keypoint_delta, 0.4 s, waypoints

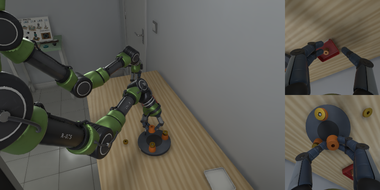R 35 713 719, 0 100 0, -93 1 36, 25, tips 0 -22 145, 12 20 147, -12 20 146. L -49 668 1085, 0 100 0, 34 0 94, 45, tips 0 32 145, 12 -31 146, -12 -31 147. Base. Camera 817, -1 58 82, 100 2 0

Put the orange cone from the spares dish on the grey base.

R468510525486500505515499497t500509498i500491497m500495498 L500500500502500504499500495t500499500i500500500m500500500 B500500500
